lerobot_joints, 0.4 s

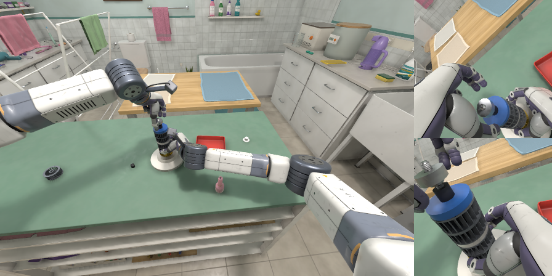R joints 62 17 -82 94 8 -53 134, 618 123 909, 28 77 -57, 94 -34 0, 49, tips 16 13 124, 24 77 125, 7 77 125, -10 43 56, -22 42 51. L joints 96 38 -87 98 65 -74 57, 624 126 1038, 0 0 -100, -99 11 0, 66, tips 15 -7 124, 24 -87 125, 7 -88 125, -10 -40 66, -22 -39 60. Torso joints 668. Base. Camera 132 -7 1386, 74 -7 -67, -9 -100 0
{"right_j1.pos": 61.6, "right_j2.pos": 16.9, "right_j3.pos": -82.3, "right_j4.pos": 93.8, "right_j5.pos": 8.3, "right_j6.pos": -52.9, "right_j7.pos": 133.8, "right_grip.pos": 51, "right_thumb_x.pos": 15.6, "right_thumb_y.pos": 13.2, "right_thumb_z.pos": 124.1, "right_index_x.pos": 24.1, "right_index_y.pos": 76.7, "right_index_z.pos": 125.4, "right_middle_x.pos": 7.3, "right_middle_y.pos": 77.0, "right_middle_z.pos": 125.2, "right_ring_x.pos": -10.3, "right_ring_y.pos": 42.9, "right_ring_z.pos": 55.8, "right_little_x.pos": -21.9, "right_little_y.pos": 41.6, "right_little_z.pos": 50.7, "left_j1.pos": 96.0, "left_j2.pos": 38.1, "left_j3.pos": -87.2, "left_j4.pos": 98.2, "left_j5.pos": 65.0, "left_j6.pos": -74.4, "left_j7.pos": 57.0, "left_grip.pos": 68, "left_thumb_x.pos": 14.8, "left_thumb_y.pos": -6.5, "left_thumb_z.pos": 124.2, "left_index_x.pos": 23.9, "left_index_y.pos": -87.0, "left_index_z.pos": 125.1, "left_middle_x.pos": 6.6, "left_middle_y.pos": -87.5, "left_middle_z.pos": 125.0, "left_ring_x.pos": -9.9, "left_ring_y.pos": -40.1, "left_ring_z.pos": 66.0, "left_little_x.pos": -21.6, "left_little_y.pos": -39.1, "left_little_z.pos": 59.8, "t1.pos": 668.3, "forward.pos": 0.0, "left.pos": 0.0, "turn_left.pos": 0.0}

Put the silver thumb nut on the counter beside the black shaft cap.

{"right_j1.pos": 61.5, "right_j2.pos": 16.9, "right_j3.pos": -82.4, "right_j4.pos": 93.5, "right_j5.pos": 8.2, "right_j6.pos": -52.8, "right_j7.pos": 133.7, "right_grip.pos": 35, "right_thumb_x.pos": 13.7, "right_thumb_y.pos": 36.2, "right_thumb_z.pos": 120.1, "right_index_x.pos": 22.7, "right_index_y.pos": 66.0, "right_index_z.pos": 123.1, "right_middle_x.pos": 6.0, "right_middle_y.pos": 65.1, "right_middle_z.pos": 122.4, "right_ring_x.pos": -10.5, "right_ring_y.pos": 43.2, "right_ring_z.pos": 55.6, "right_little_x.pos": -21.2, "right_little_y.pos": 40.8, "right_little_z.pos": 51.2, "left_j1.pos": 96.4, "left_j2.pos": 38.9, "left_j3.pos": -86.9, "left_j4.pos": 99.6, "left_j5.pos": 65.5, "left_j6.pos": -75.2, "left_j7.pos": 57.3, "left_grip.pos": 68, "left_thumb_x.pos": 14.5, "left_thumb_y.pos": -7.0, "left_thumb_z.pos": 124.3, "left_index_x.pos": 23.8, "left_index_y.pos": -87.0, "left_index_z.pos": 125.1, "left_middle_x.pos": 6.7, "left_middle_y.pos": -87.4, "left_middle_z.pos": 125.0, "left_ring_x.pos": -9.9, "left_ring_y.pos": -40.1, "left_ring_z.pos": 65.8, "left_little_x.pos": -21.4, "left_little_y.pos": -39.1, "left_little_z.pos": 59.8, "t1.pos": 668.1, "forward.pos": 0.0, "left.pos": 0.1, "turn_left.pos": 0.0}
